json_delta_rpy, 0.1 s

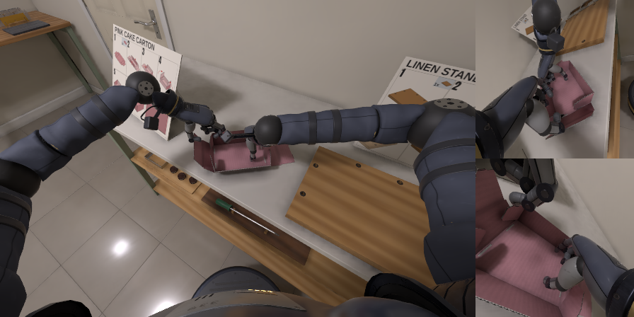R 537 -79 16, 0 1 -100, 100 7 0, 39, tips 15 12 124, 15 89 126, 6 43 73, -10 41 65, -22 39 59. L 524 58 95, 1 -12 -99, -8 99 -12, 23, tips 16 -21 106, 16 -73 108, 6 -44 74, -10 -40 66, -22 -39 60. Base. Head -4 53. Camera 121 -5 518, 61 -4 -79, -7 -100 0

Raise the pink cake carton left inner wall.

{"right": {"grip": 0.52}}
